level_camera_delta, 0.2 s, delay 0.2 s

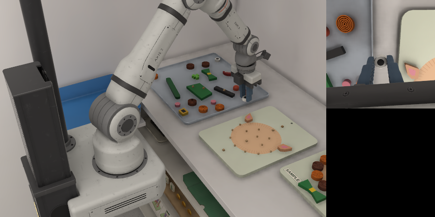R 278 906 1332, 9 99 6, 55 0 -84, 22. Base. Camera 1808, -2 58 81, 100 3 0

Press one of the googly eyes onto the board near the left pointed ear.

R516501404500500500478 B500500500
